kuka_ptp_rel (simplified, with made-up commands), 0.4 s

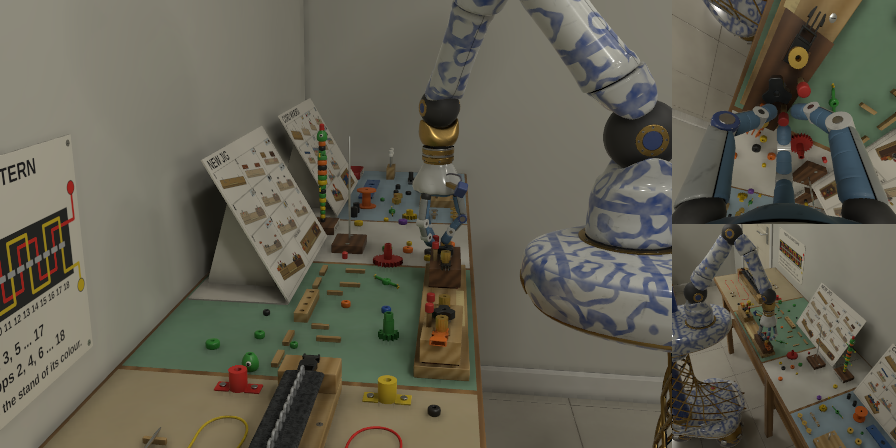R joints -3 32 -39 126 36 33 -62, 374 -188 93, 0 -1 -100, 100 0 0, 20, tips 0 -18 146, 16 9 147, -16 9 146. Torso joints 566. Base. Camera 349 1173 503, 15 -95 -27, -99 -16 -1

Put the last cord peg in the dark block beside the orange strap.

PTP_REL {A1 -2.67, A2 -2.92, A3 -3.15, A4 -0.30, A5 -3.70, A6 2.91, A7 2.82}
GRIP(33.9)
SET_thumb({thumb_x 0.0, thumb_y -7.1, thumb_z 0.0})
SET_index({index_x 5.2, index_y 3.2, index_z -0.1})
SET_middle({middle_x -5.3, middle_y 3.3, middle_z -0.1})
